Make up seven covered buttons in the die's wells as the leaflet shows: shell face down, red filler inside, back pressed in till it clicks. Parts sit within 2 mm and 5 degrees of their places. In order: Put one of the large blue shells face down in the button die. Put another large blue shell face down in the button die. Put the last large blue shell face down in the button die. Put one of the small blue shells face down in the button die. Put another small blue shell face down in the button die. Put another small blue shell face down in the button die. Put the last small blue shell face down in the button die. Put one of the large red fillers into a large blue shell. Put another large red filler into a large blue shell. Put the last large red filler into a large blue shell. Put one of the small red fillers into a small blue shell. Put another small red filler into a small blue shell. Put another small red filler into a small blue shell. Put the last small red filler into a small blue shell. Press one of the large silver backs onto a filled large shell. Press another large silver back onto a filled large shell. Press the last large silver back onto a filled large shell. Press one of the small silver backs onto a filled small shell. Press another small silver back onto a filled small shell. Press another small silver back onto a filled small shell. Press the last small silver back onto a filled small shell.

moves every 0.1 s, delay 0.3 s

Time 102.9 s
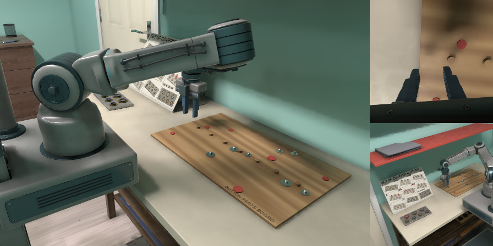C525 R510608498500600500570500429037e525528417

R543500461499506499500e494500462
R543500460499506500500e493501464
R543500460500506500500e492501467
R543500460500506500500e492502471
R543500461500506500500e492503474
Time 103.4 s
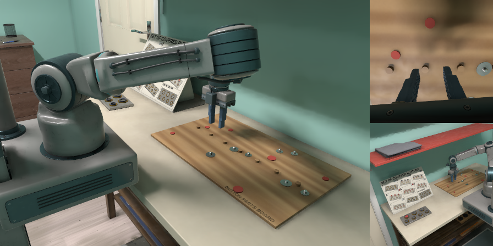C525 R531608477500600500562500422037e523528394

R543502461500507500500e493505477
R543505461500507499500e494507480
R540508463500506499500e496509485
R535510468500506499500e498510490
R527509476500505500500e499508494
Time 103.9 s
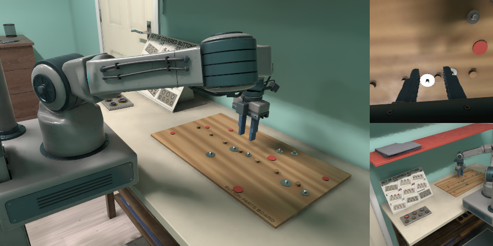C525 R553609455499600500553501415037e518529379

R519507483499504500500e500507497
R510504491e500503499
R504502497
R501500500500500499500
hold
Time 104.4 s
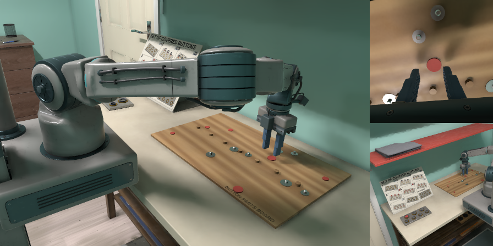C525 R567613442499600500545500411037e517534374

hold
R500506500
R501512500
R501514501
R500510501
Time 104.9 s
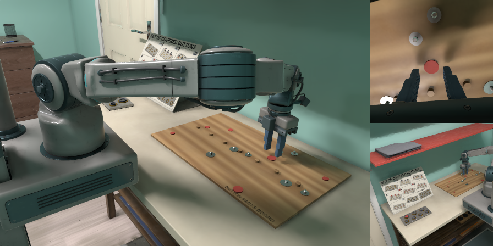C525 R568613441500600500545500411037e517534374

R499506500
hold
hold
hold
R500500500500500500487
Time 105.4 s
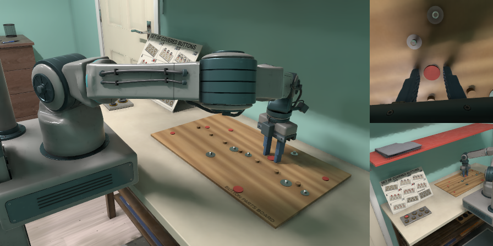C525 R568619442500600500545500411037e518536374

hold
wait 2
R500496500500500500497
R500491500
R496485503500499500500e498494498
R489480509500498500500e498492499
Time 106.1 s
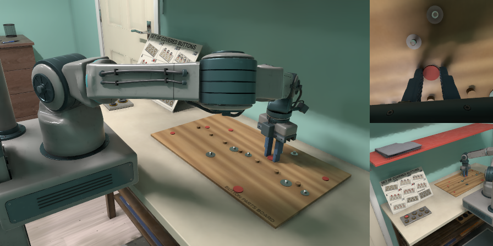C525 R568619442500600500545500411026e518536374

R480480518500496500500
R470484527500495500500
R462490533500494500500e503490512
R459495536500494500500e505494515
R457499537500493501500e506495518
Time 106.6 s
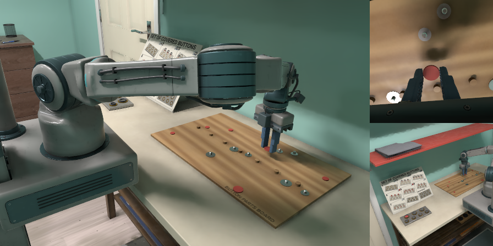C525 R564611445500600500548500412026e517532374

R457500537500493501500e507496522
R457500537500494501500e508499526
R457500537500494500500e508499528
R457500537500493500500e507497530
R457500537500493500500e507498534
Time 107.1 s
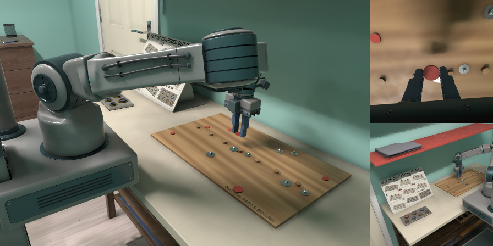C525 R544608464500600500558500418026e520528383

R457500538500494501500e506498538
R457500538500494501500e505499540
R457500537501494500500e503500541
R457500537501493500500e502502542
R458500537500493500500e500503546
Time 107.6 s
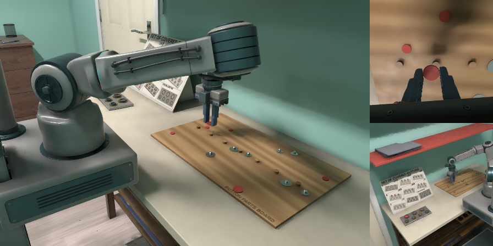C525 R522608484500600500566500425026e524527400

R458500538500494500500e498503547
R457500538500494500500e495502548
R457500537501493501500e492503548
R457500537500493501500e489503549
R457499537500494500500e486505550
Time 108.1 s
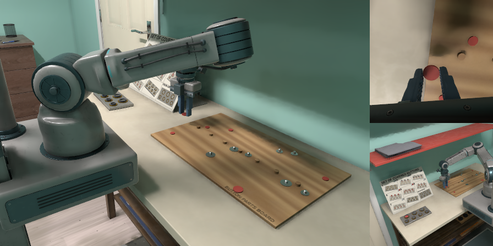C525 R501608504500600500574499433026e524528423

R457499538500494500500e484505548
R457500538501494500500e481505547
R458500537501494500500e478505546
R457500537501493500500e475505545
R457499537500493500500e472505544
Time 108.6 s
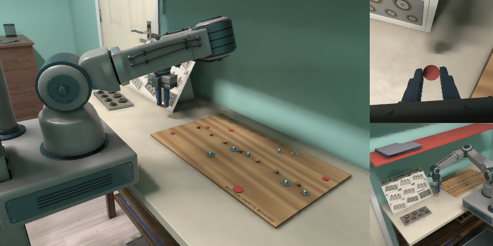C525 R479608524500600499582500442026e518530449

R457499537500493500500e469506543
R457499538501494500500e467507541
R457500538501494500500e464509540
R457500537501494500500e462508537
R457500537501493500500e459508535
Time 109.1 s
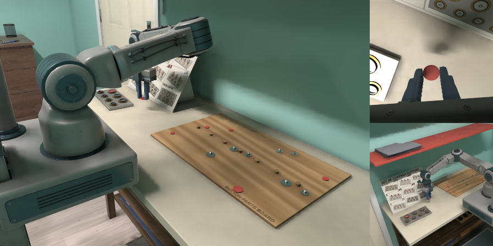C525 R459608541500600499587499451026e505532473

R459501536501493500500e458509532
R462502533500494500500
R469504527500495500500
R478505520501496501500
R487507512
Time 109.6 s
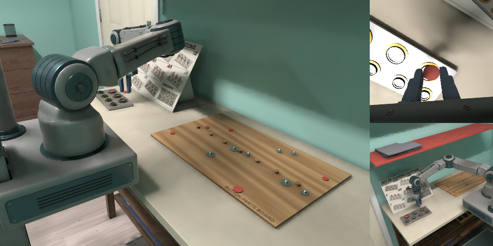C525 R436608563500600500593500463026e485537492

R495508505501499500500
R499506501
R500504500
hold
hold
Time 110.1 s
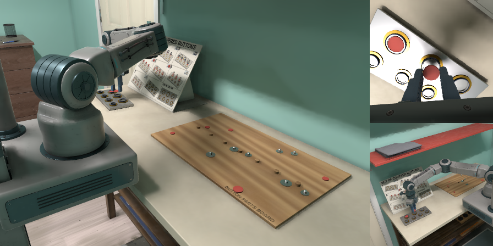C525 R425612572500600500595500468026e472540500

hold
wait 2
R500504500
R500508500e501508500
R500508500
R500505500
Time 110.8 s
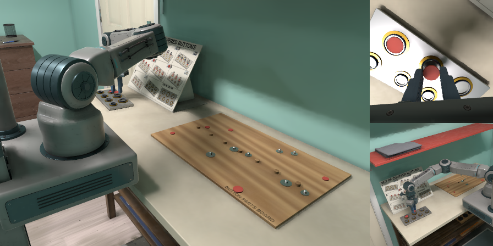C525 R425613572500600500595500468026e472540500

hold
hold
hold
R500500499500500500511
hold
hold
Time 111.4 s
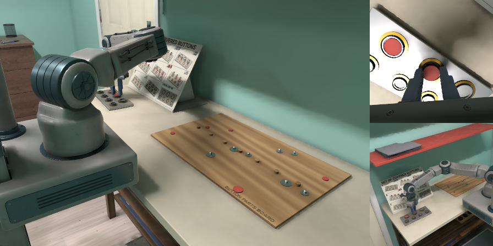C525 R425616573500600500595500468026e472543500

hold
R500496500
R500491500
R504486495500501500500
R512485485500503500500
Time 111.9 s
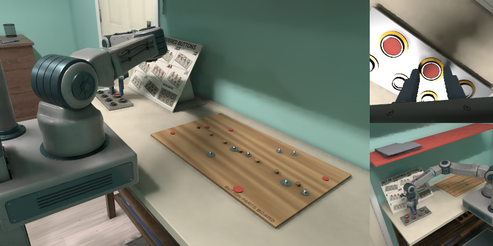C525 R425616572500600500595500468037e472543500

R521486474500505500500e531486482
R529490464500507500500e541487474
R533495457499508500500e545488468
R536498454499508500500e545491465
R537500452499508500500e543491462
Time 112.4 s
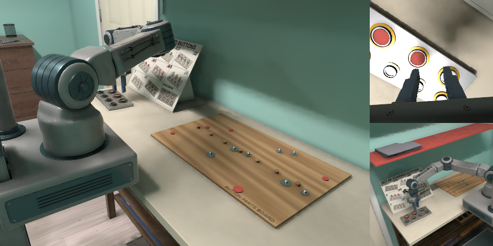C525 R431609565500600501593500464037e479537496

R537501452499509500500e540489459
R536501451499509500500e538490456
R535500451500508500500e535492454
R536500451500508500500e532491451
R536500451499508500500e529492449
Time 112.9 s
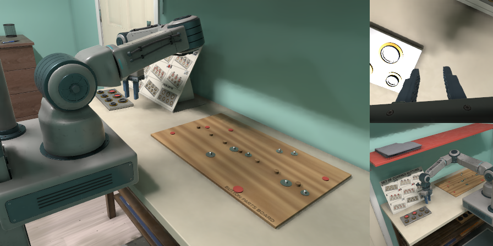C525 R449608541500600500587500450037e501532477

R536500451499508500500e526493447
R535500451499508500500e523493445
R535501451499509500500e519492443
R534501451499509500500e515493441
R534501451499508500500e512494438
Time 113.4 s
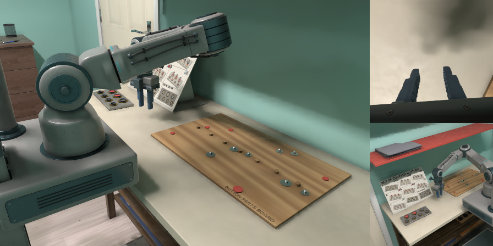C525 R466608515500600501579500438037e517527451

R534500451499508500500e508494436
R534500451500508500500e502494436
R534500451500508500500e497494435
R534500451499508500500e493495435
R533500451499508500500e489496435
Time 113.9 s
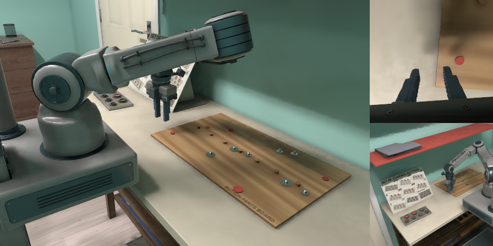C525 R483608490500600500569500427037e524524420

R533500450499508500500e484496436
R533499450500508500500e478495438
R532500450500509500500e475498441
R532500451499509500500e473498446
R533500450499508500500e471499451
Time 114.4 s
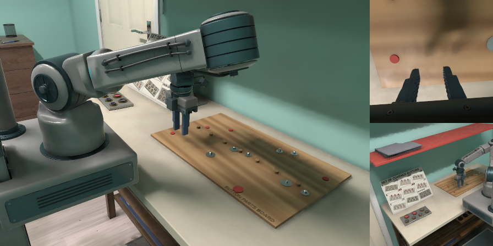C525 R498608466500600500559500419037e519522386

R532500450499508500500e469499454
R531500450500508500500e468499458
R532500450500508499500e468500463
R532501450500508499500e470502469
R531505450499508500500e473504472
